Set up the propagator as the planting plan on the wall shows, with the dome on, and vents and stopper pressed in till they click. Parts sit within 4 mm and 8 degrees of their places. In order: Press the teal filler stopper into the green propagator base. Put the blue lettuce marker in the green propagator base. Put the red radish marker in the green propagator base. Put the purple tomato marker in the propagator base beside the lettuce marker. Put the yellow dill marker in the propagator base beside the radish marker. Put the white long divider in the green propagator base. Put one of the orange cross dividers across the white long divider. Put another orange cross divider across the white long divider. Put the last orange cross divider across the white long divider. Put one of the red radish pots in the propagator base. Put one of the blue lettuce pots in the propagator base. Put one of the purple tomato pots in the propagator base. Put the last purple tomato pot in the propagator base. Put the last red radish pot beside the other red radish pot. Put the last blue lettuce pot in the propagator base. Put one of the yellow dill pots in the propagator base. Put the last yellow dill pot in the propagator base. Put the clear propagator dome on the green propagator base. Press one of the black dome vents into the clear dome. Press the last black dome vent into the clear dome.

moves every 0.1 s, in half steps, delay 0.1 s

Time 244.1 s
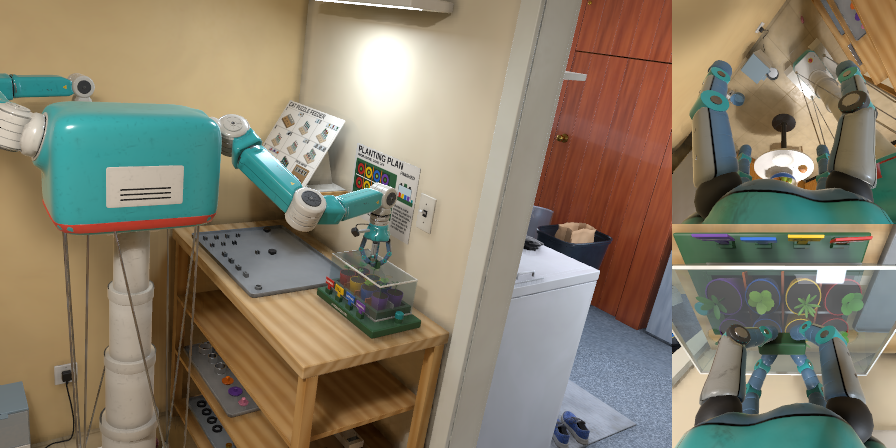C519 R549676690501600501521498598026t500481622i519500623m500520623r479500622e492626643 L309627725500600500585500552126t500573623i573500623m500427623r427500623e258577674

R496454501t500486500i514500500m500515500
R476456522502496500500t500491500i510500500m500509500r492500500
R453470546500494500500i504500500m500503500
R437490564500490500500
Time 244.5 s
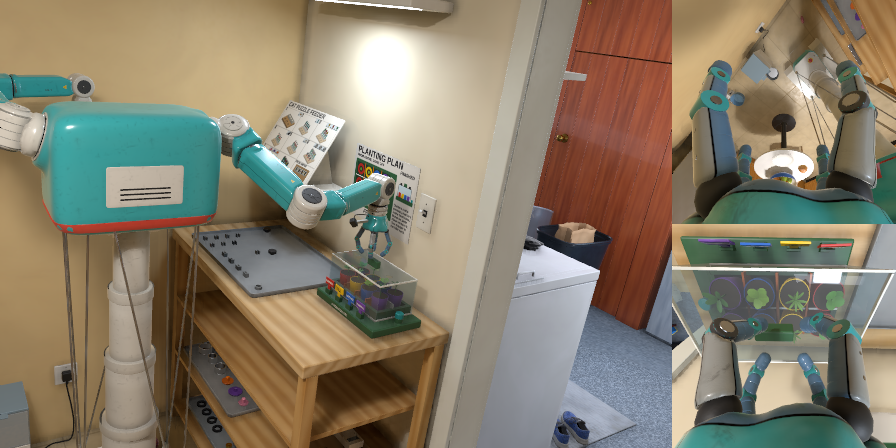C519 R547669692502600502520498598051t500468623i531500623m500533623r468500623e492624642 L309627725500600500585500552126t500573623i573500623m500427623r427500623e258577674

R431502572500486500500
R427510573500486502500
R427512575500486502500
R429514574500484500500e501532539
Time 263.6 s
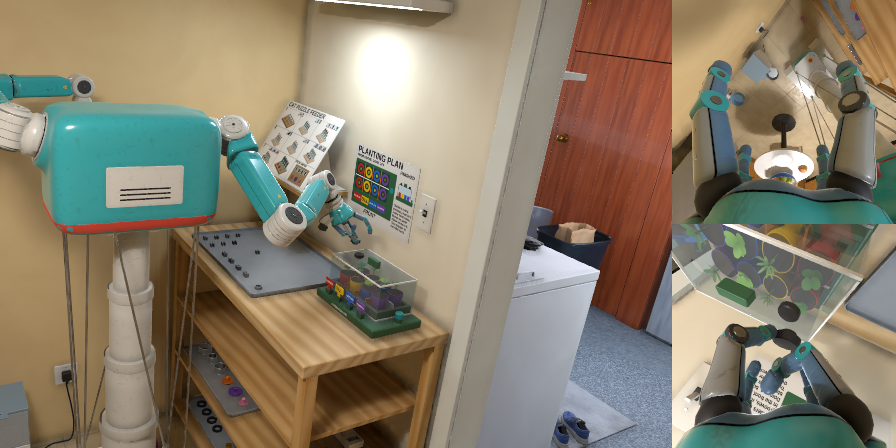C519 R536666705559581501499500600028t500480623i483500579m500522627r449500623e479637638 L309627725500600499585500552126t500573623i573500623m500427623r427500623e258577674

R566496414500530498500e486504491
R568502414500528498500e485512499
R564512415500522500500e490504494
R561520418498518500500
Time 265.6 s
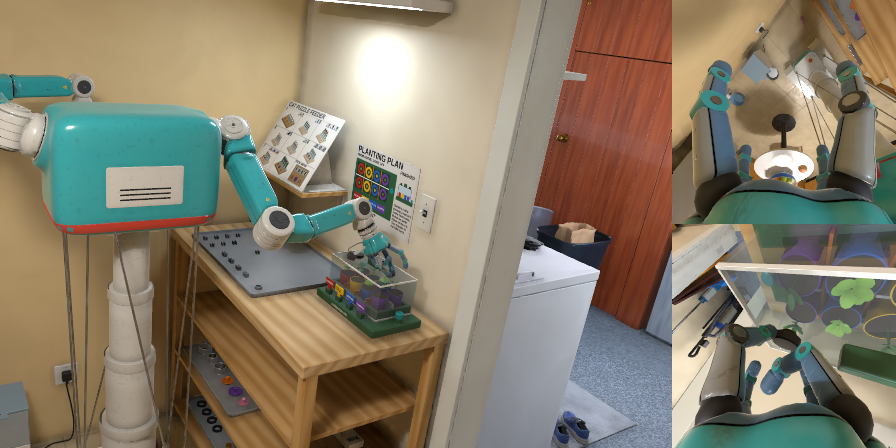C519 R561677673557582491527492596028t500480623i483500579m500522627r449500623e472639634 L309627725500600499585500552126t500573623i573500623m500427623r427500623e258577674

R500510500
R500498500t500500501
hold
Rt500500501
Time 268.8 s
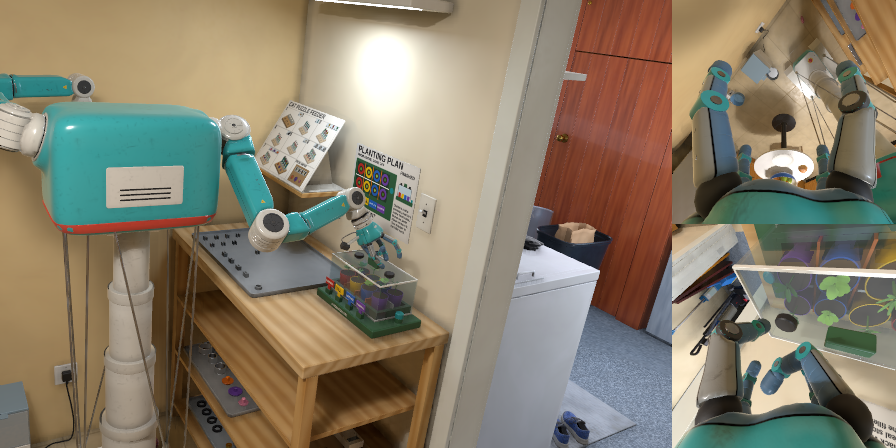C519 R555669674557582491527491596043t500472623i483500579m500528623r449500623e469640633 L309627725500600499585500552126t500573623i573500623m500427623r427500623e258577674

R518500496500500510500t500513500i531500544m500488500r512500500
R532504495502500518500m500487500r512500500
R539508493503500522500t500513499i522500522m500487499r512500500
R537508493503500520500t500506499i507500506m500493499r512500500
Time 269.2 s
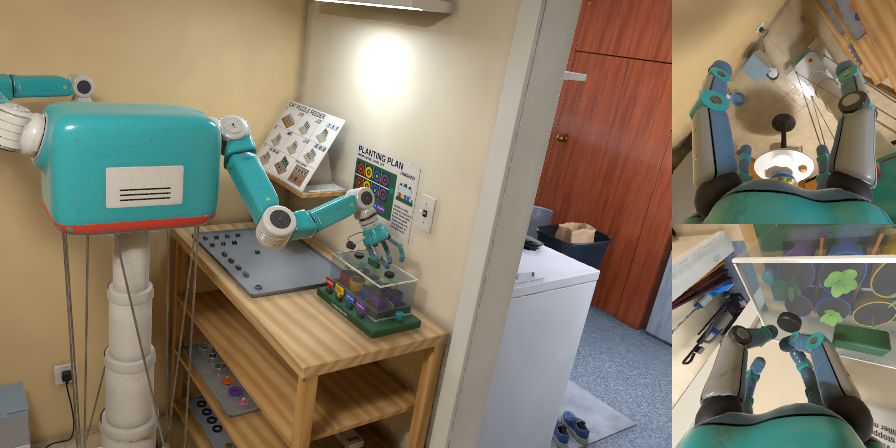C519 R559671673550587492527493596021t500483624i507500620m500517624r459500623e473638634 L309627725500600499585500552126t500573623i573500623m500427623r427500623e258577674

R521504495t500505500m500494500r512500500
Rt500503500m500496500r512500500
Rt500503500r512500500
Rr512500500
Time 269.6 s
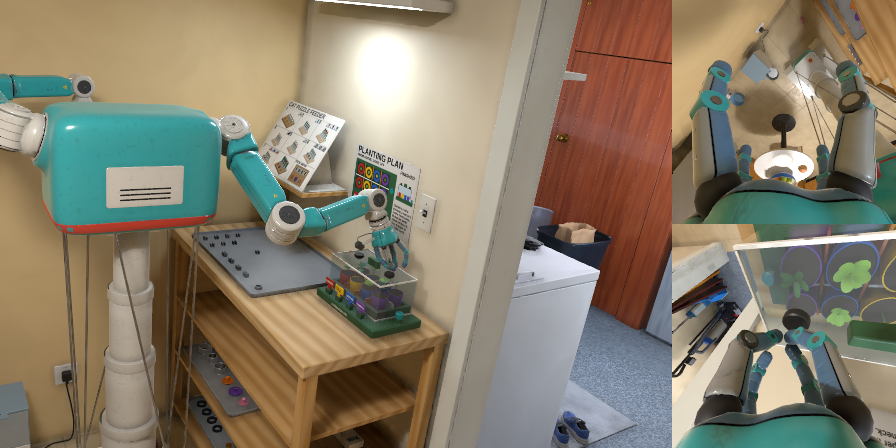C519 R563672672544590493527494596008t500489623i510500623m500511623r472500623e479635637 L309627725500600499585500552126t500573623i573500623m500427623r427500623e258577674

Rr512500500
Rr513500500
Rt500503499i495500498m500495498r504500498
R500504500t500500501i500500501m500499500r504500499
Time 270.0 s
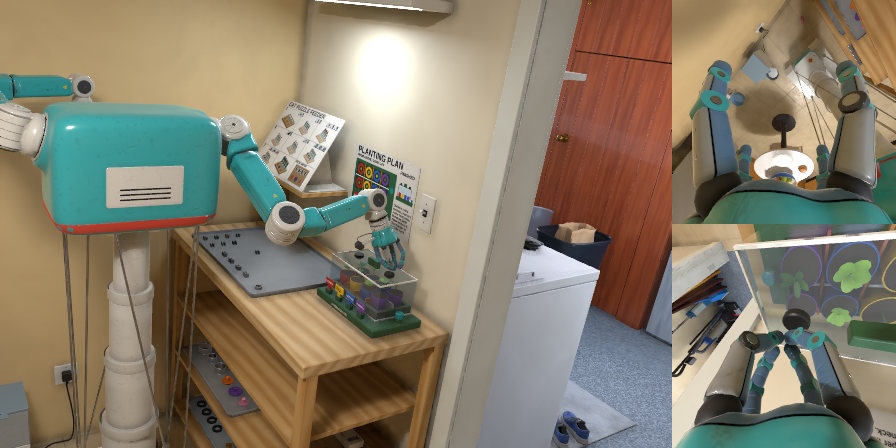C519 R563672672544590493527494596005t500491623i509500623m500509623r486500624e479635637 L309627725500600499585500552126t500573623i573500623m500427623r427500623e258577674

R500508500t500502499i498500499m500497498r505500498
R498510500t500506497i492500495m500491495r511500496
R498510500t500499500i501500500m500501500r503500501
R500508500t500498501i501500501
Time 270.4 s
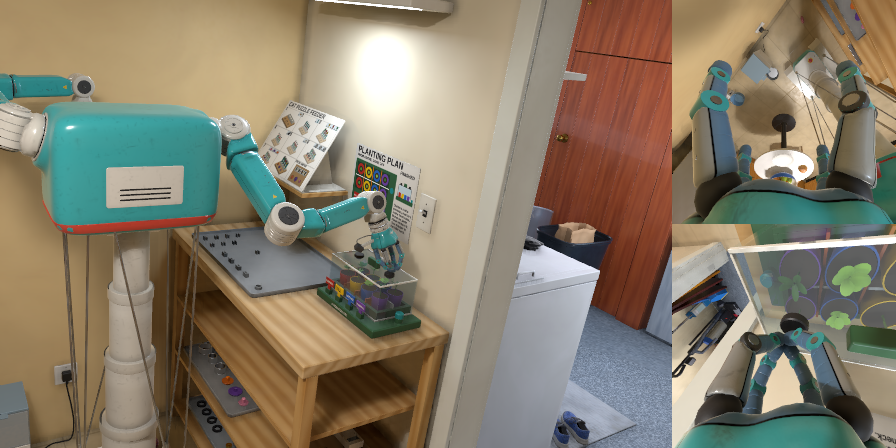C519 R563674673544590493528494596000t500493622i508500622m500506622r491500621e479636637 L309627725500600499585500552126t500573623i573500623m500427623r427500623e258577674

R500508500
R500506500
R500508500
R502510500
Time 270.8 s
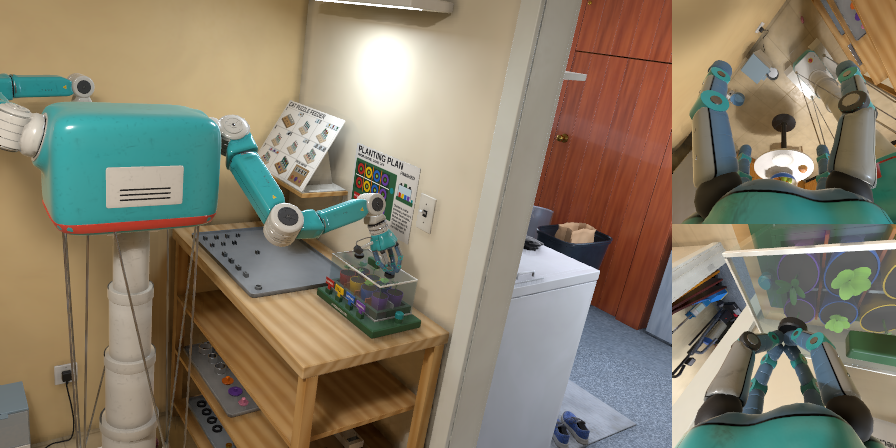C519 R563675673544590493527494596005t500491623i508500622m500509623r490500624e478637637 L309627725500600499585500552126t500573623i573500623m500427623r427500623e258577674

R502512500i502500501
hold
Ri503500502
hold
Ri504500502
R498504500t500493500i511500502m500506500r494500499
R488484501t500483500i521500502m500514501r486500500
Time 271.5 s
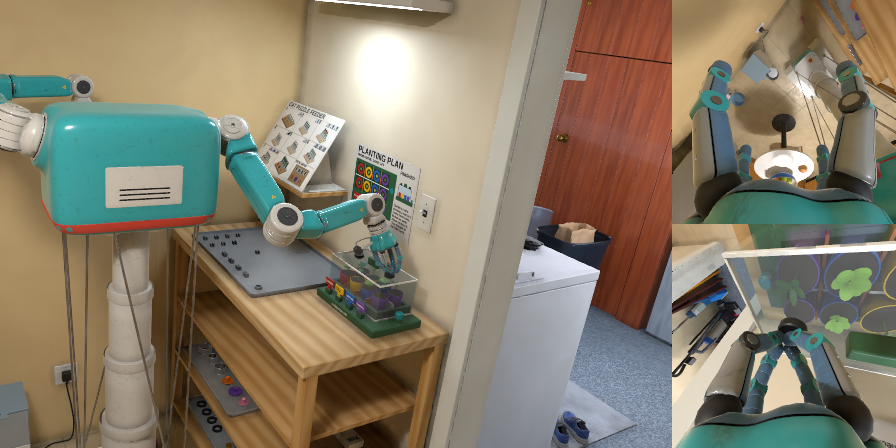C519 R563675673544589493527494596005t500491623i507500622m500509623r490500623e478637637 L308627725500600499585500552126t500573623i573500623m500427623r427500623e258577674

R478456501t500476499i534500500m500522500r478500500
R470426495t500472499i537500498m500527500r473500500e491498490
R462414480t500478500i524500499m500525500r476500500e487500489
R450424463t500487501i511500500e472492470
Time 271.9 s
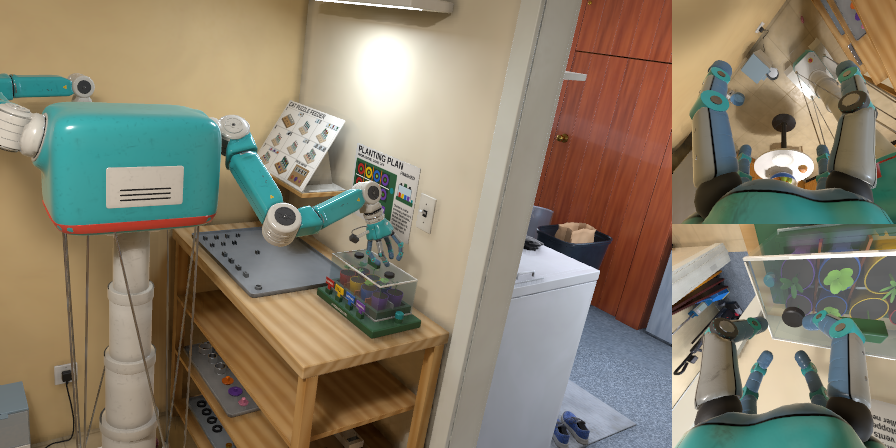C519 R557664672544590493527494596055t500464623i540500622m500532623r468500623e477636635 L309627725500600500585500552126t500573623i573500623m500427623r427500623e258577674

R445446451i502500501r491500500
R453486456t500499500i499500501
R468512471
R485514489i499500500
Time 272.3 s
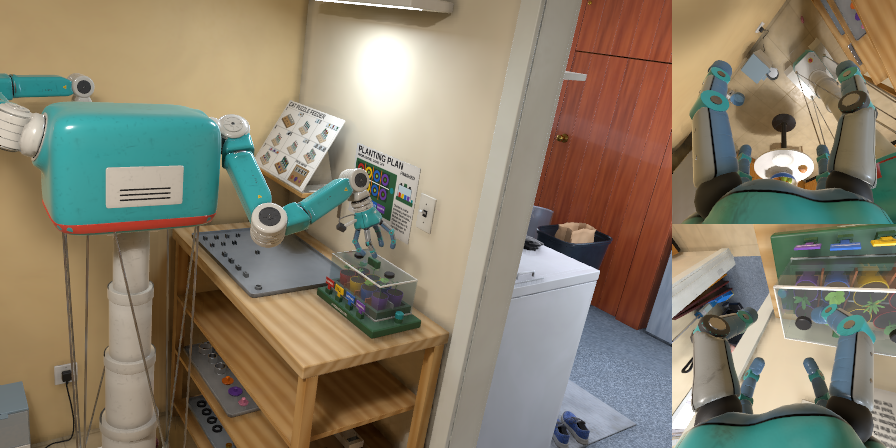C519 R547657663544590493527494596076t500455623i546500623m500544623r456500623e469635628 L309627725500600500585500552126t500573623i573500623m500427623r427500623e258577674

hold
hold
hold
hold
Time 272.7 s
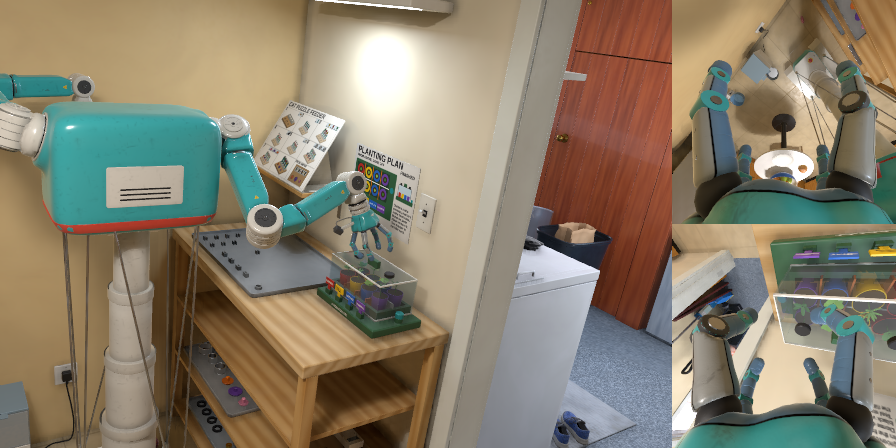C519 R546658662544590493527494596076t500455623i545500623m500545623r456500623e466636627 L309627725500600499585500552126t500573623i573500623m500427623r427500623e258577674

hold
hold
hold
hold
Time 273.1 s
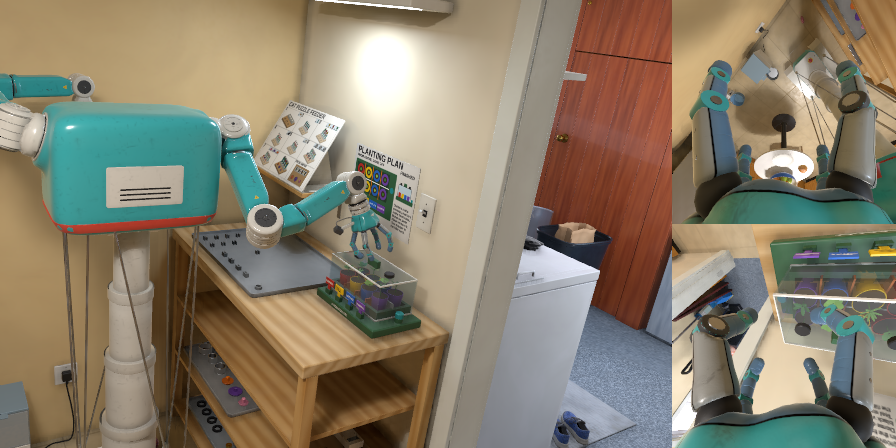C519 R546658662544590493527494596076t500455623i545500623m500545623r456500623e466636627 L309627725500600499585500552126t500573623i573500623m500427623r427500623e258577674

hold
hold
hold
hold
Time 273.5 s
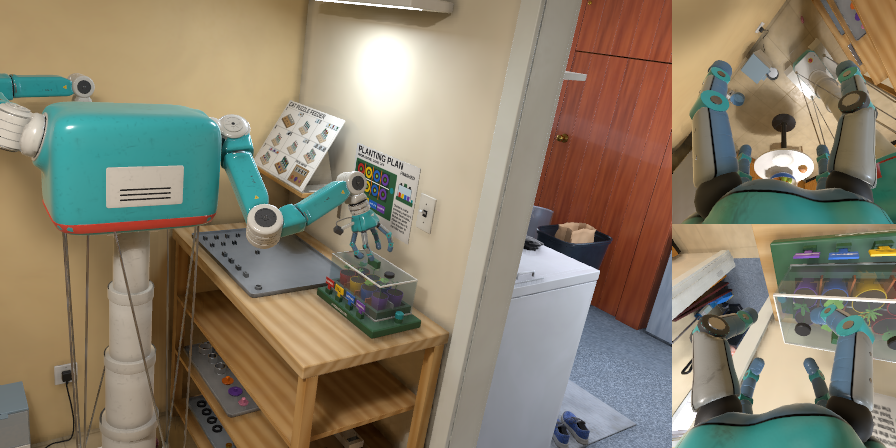C519 R546658662544590493527494596076t500455623i545500623m500545623r456500623e466636627 L309627725500600499585500552126t500573623i573500623m500427623r427500623e258577674

done
